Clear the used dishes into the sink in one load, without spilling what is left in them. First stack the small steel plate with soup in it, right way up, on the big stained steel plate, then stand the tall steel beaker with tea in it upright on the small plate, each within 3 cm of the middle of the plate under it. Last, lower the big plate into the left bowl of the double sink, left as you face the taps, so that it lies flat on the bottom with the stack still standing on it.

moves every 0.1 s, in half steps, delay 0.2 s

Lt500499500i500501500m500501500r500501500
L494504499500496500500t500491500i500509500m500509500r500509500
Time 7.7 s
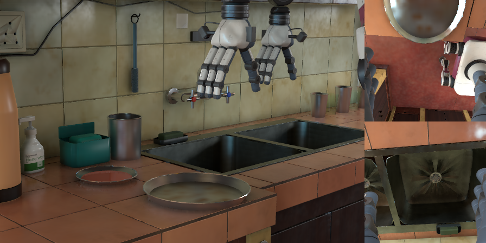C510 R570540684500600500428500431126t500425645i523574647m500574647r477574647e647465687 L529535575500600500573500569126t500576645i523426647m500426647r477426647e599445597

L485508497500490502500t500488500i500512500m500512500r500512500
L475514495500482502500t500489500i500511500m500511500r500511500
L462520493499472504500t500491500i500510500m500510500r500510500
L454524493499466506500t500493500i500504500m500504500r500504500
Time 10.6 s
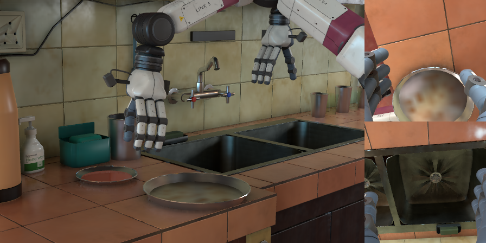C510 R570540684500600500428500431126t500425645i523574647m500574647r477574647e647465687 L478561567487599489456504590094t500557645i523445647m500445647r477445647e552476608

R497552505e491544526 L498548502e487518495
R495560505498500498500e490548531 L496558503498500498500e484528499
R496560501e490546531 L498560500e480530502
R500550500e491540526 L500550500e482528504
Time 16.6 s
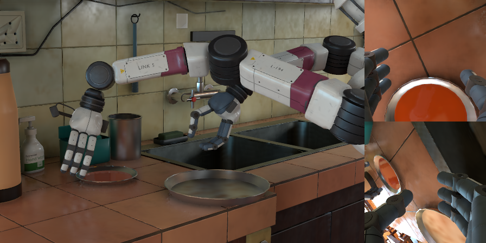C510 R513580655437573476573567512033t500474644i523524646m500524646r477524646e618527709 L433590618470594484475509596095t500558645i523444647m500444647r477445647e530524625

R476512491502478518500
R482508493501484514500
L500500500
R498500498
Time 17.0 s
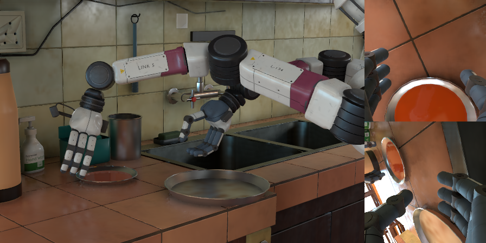C510 R506583653432564465558577527033t500474644i523524646m500524646r477524646e616537710 L433590618470594484475509596095t500558645i523444647m500444647r477445647e530524625

hold
R500500500
hold
L500502502500502500500
L503506504
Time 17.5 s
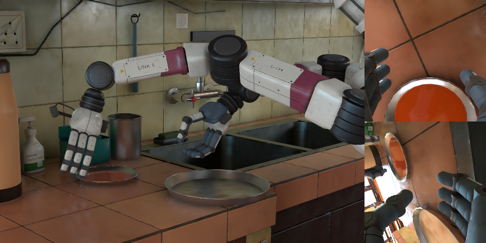C510 R505583652431562462555579529033t500474644i523524646m500524646r477524646e616539710 L433590618470594484475509596095t500558645i523444647m500444647r477445647e530524625

L505514505500504500500
L507520507500506500500
L509520506500506500500
L509516506500506500500
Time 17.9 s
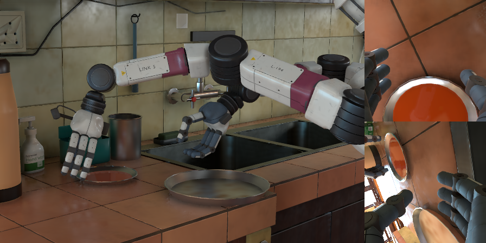C510 R505584652431562462555579529033t500474644i523524646m500524646r477524646e616539710 L434592618469594484477509597095t500558645i523445647m500444647r477445647e530524625

L509510506
L511504506
L511502506
L511502506t500499500
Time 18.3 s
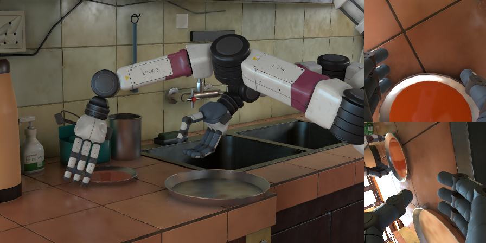C510 R505584652431562462555579529033t500474644i523524646m500524646r477524646e616539710 L436595620469594485480509598095t500558645i523445647m500444647r477445647e532524627

L511502504
L513502505
L518502507502500498500
L522502510501500496500
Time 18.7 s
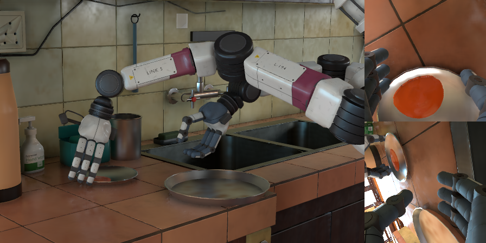C510 R505584652431562462555579529033t500474644i523524646m500524646r477524646e616539710 L438595621469594485480508598095t500557645i523444647m500444647r477445647e534522629

L529500513501500494500
L538500515500502492500
L542502514502500491500
L544502516502500491500
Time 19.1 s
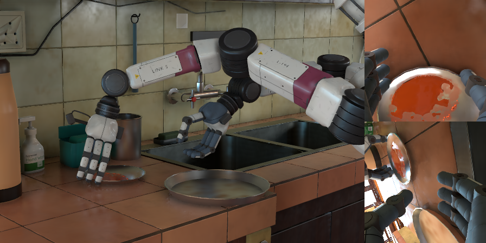C510 R505584652431562462555579529033t500474644i523524646m500524646r477524646e616539710 L444595623472595487480508598095t500557645i523444647m500444647r477445647e537520631

L544502518502500491500
L545500520502500491500
L544500518502500491500
Rt500497500i500503500m500503500r500503500 L544500518502500491500e528490517
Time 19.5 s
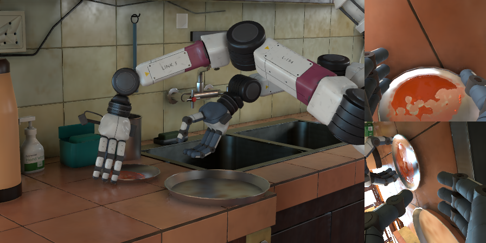C510 R505584652431562462555579529033t500474644i523524646m500524646r477524646e616539710 L453595627477597489481506598095t500557645i523444647m500444647r477445647e542516634

R500498498t500488500i500512500m500512500r500512500 L544500516502500491500
R498498498t500480500i500519500m500519500r500519500 L542502516502500491500
R497498496t500474500i500524500m500524500r500524500 L535502513
R497498496t500475500i500527500m500527500r500527500 L529500511501500496500
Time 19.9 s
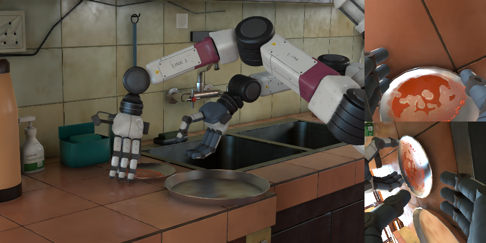C510 R505583652431562462555579529044t500469645i523531647m500531647r477531647e616539710 L463595630483598491481506598095t500557645i523444647m500444647r477445647e548513637

R498498498500500502500t500479501i500523500m500523500r500523500 L520500510501500496500
R498496498t500486500 L511500506501500496500
R497496496t500491499i500506499m500506499r500506499 L502492502501500496500
R495496495t500494499 L491484498503500493500
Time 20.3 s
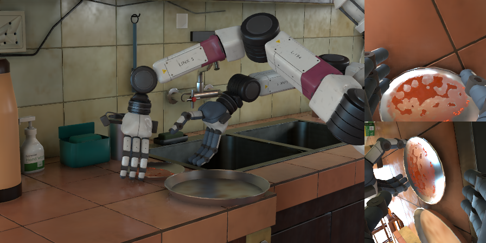C510 R505583651431561462554579529101t500442646i523561647m500561647r477561647e615539710 L469595633486599492481505598095t500557645i523444647m500444647r477445647e552511639

R495496495 L482472493504504491500
R495496495498500500500t500497500 L478464490505508487500t500498500i500501500m500501500r500502500
R495496497 L484470491508516488500t500489500i500510500m500510500r500510500
R497498496 L495484493510526490500t500488500i500511500m500511500r500511500
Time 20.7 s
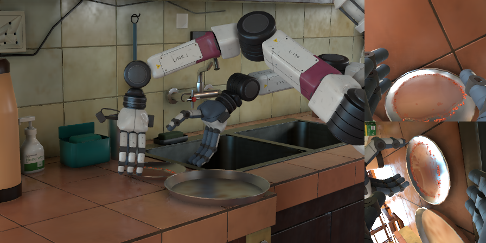C510 R504582650431561462554579529110t500436645i523564647m500564647r477564647e615539709 L467592632490599494482504598095t500557645i523444647m500444647r477445647e549510636

R497496496 L502494498511532492500i500511500m500511500r500511500
R495496497500500502500 L504498497511534492500t500494500i500511500m500511500r500512500
R495496497 L504500497511534492500t500496500i500511500m500511500r500512500
R495496497 L504500499511534494500t500495500i500512500m500512500r500512500
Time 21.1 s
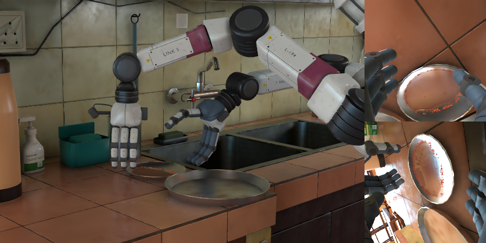C510 R503581649430561462554579528112t500434645i523564646m500564646r477564646e614539708 L466587631498600502503498600073t500547645i523456647m500456647r477456647e543507628

R497496495 L502500500511534494500t500493500i500512500m500512500r500512500
R497496495 L504500497511534492500t500489500i500511500m500511500r500506500
R495496497 L504502497511534492500t500488500i500506500m500506500r500506500
R495496497 L504500499511534494500t500488500i500504500m500504500r500504500
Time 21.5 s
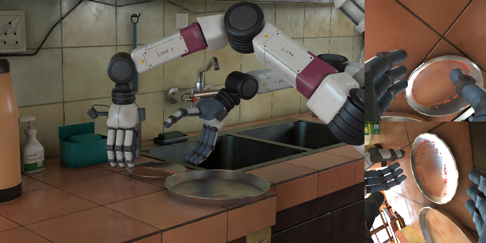C510 R502580649430560462553580528112t500434645i523564646m500564646r477564646e613539707 L466587631504600509525490596057t500542645i523468647m500468647r477469647e539504622

R497496496 L504500499509534494500t500498499i500503499m500503499r500503499e484504481
R497496495498500502500 L504500497509534494500t500493498i500506499m500506499r500506499
R495496497 L504502499511534492500t500495500i500501500m500501500r500501500
R495496497 L502500500511534492500t500493499i500502500m500502500r500502500
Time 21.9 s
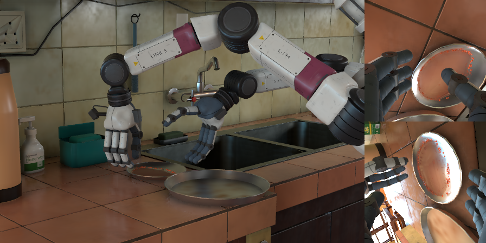C510 R501579648430560462553580528112t500434645i523564646m500564646r477564646e613539706 L467587631512598514547482586038t500531645i523475647m500475647r477474647e535504617

R497496495 L504500497511534492500t500500501i500498500m500498500r500498500
R497498496 L504502497511534492500t500499500r500499500
R496498499 L504502499511534494500
R496496499 L504500499511534494500
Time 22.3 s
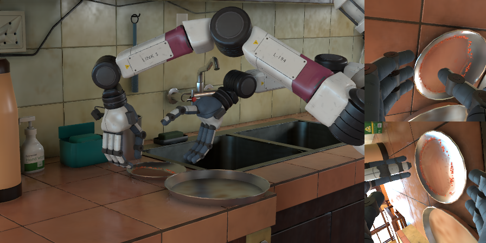C510 R500578647429559461553580528112t500434645i523564646m500564646r477564646e612539706 L469587630523596518568471567032t500527644i523477646m500477646r477476646e531507612

R497496496 L502500500509530494500
L502500500507522495500
R498500498 L502502502504512497500
L500500500
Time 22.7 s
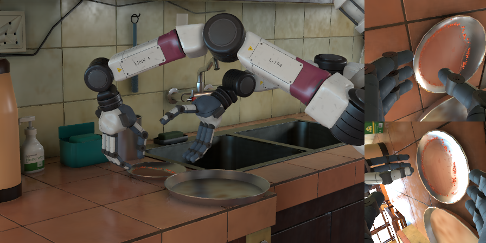C510 R500578646429559461553580528112t500434645i523564646m500564646r477564646e612539705 L469588630531593518580464548033t500526644i523476646m500476646r477476646e527510608

L500500500500502500500
hold
hold
L500502500
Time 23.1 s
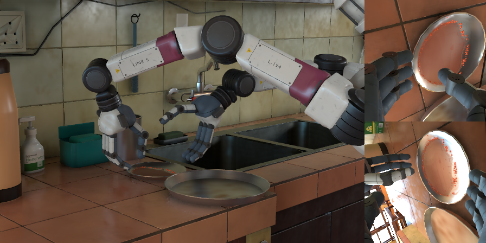C510 R499578646429559462553580528112t500434645i523564646m500564646r477564646e611539705 L469588630533593518582463544033t500526644i523476646m500476646r477476646e526511608

R500506498 L500506500
R498510498 L500510500
R496512499 L498512500
R496510499 L500510500
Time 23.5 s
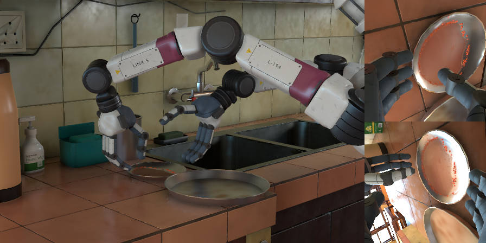C510 R499579646429559461553580528112t500434645i523564646m500564646r477564646e611539705 L470588630533593518582463544033t500526644i523476646m500476646r477476646e526511608

R498510498 L500510500
R498510500 L500510500
R498512500 L500512500
R498512500 L500512502
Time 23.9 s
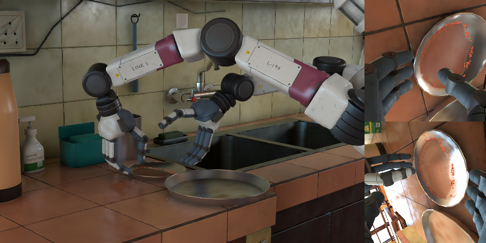C510 R499581646429559461553580528112t500434645i523564646m500564646r477564646e611540704 L469591630533593518582463544033t500526644i523476646m500476646r477476646e525512608

R498510500 L500510502
R498510500 L500510500
R500510500 L500510500
R500508500 L500508500
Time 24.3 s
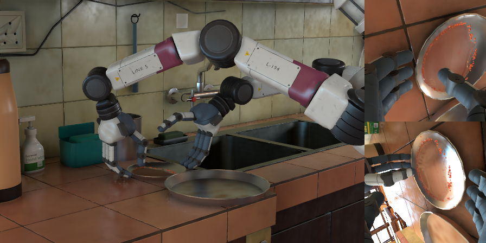C510 R498583646429559461553580528112t500434645i523564646m500564646r477564646e610542704 L469593631533593518582463544033t500526644i523476646m500476646r477476646e525513608

R500500500 L500500500
hold
hold
Li500499501m500499501
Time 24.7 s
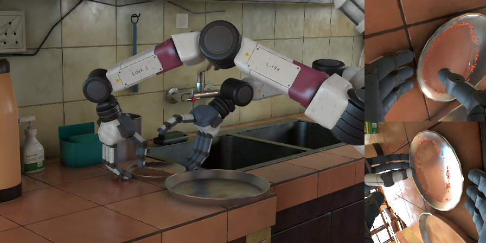C510 R498584646429559461553580528112t500434645i523563646m500564646r477564646e610542703 L469594630533593518582463544033t500526644i523476646m500476646r477476646e525514608

hold
hold
hold
R498498500500500502500 L502500502
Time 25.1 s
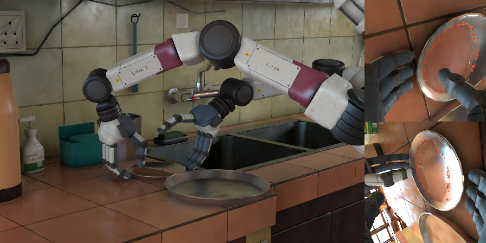C510 R498584646429559461553580528112t500434645i523564646m500564646r477564646e610542703 L469594630533593518582463544033t500526644i523476647m500476647r477476646e525514608

R496496499 L504498501i500499500m500499500
R493498497500500502500 L507498503
R493498495 L507498505
R493500495 L507500505
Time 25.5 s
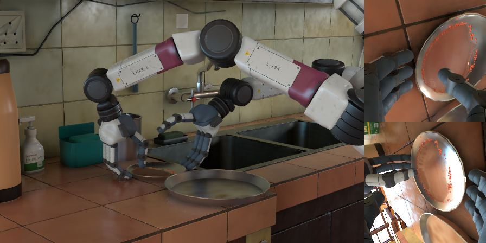C510 R498584646429559462552581528112t500434645i523564646m500564646r477564646e610542703 L470594631533593518582463544033t500526644i523475647m500475647r477476646e525513608

R493500497 L505500503
R495500497 L505500503
R496500499
L502498502
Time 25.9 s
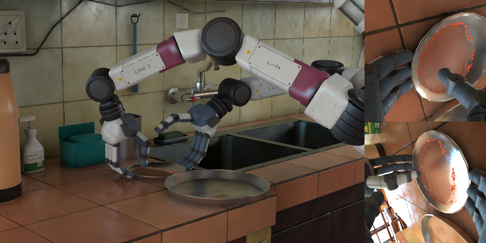C510 R496583645429559462552581528112t500434645i523564646m500564646r477564646e609543702 L471594631533593518582463544033t500526644i523475647m500475647r477476646e526512609

Li500501500
hold
hold
R500502498r500500501 L500502500i500502499
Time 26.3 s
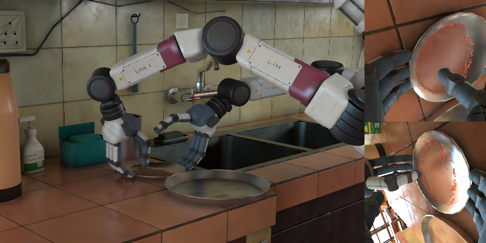C510 R496583645429559462552581528112t500434645i523564646m500564646r477564646e609543701 L472593632533593518582463544033t500526644i523474647m500475647r477476646e526512609

L502504500
R498504498r500499501 L502506502i500502499
R496504499 L503504504i500502500
R496504499 L505504503
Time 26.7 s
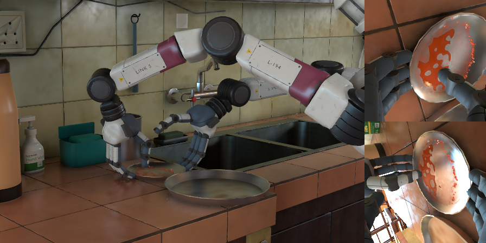C510 R496584644429559462552581528112t500434645i523564646m500564646r477565647e609543701 L472594632533593518582463544033t500526644i523475646m500475647r477476646e526512609

R493504497r500499500 L505504503
L505504503
R493504497 L505504503m500501500
R493502497 Li500502500
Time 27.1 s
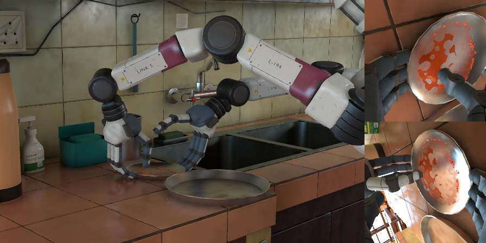C510 R495584644429559462552581528113t500434645i523564646m500564646r477564647e608544700 L472594632532593518582463544033t500526644i523475646m500475646r477476646e527511610

L504504501
hold
Rm500500501
L502502502
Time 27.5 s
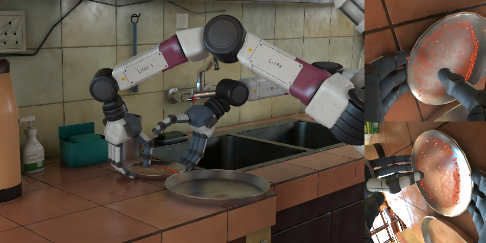C510 R495584644429559462552580528113t500434645i523564646m500564646r477564647e608544700 L473594632532593518582463544033t500526644i523476647m500475646r477476646e527511610

hold
hold
Ri500500501
hold
